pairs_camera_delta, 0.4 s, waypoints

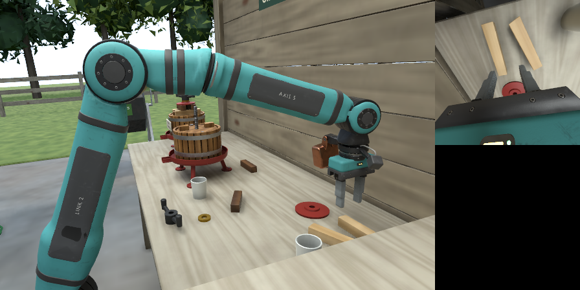R 343 143 760, 5 96 27, -93 14 -34, 48. Camera 457, -5 -96 -26

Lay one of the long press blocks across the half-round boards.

position x=+46 y=+35 z=-32 rotation rx=-0.3 ry=+0.3 rz=-0.2
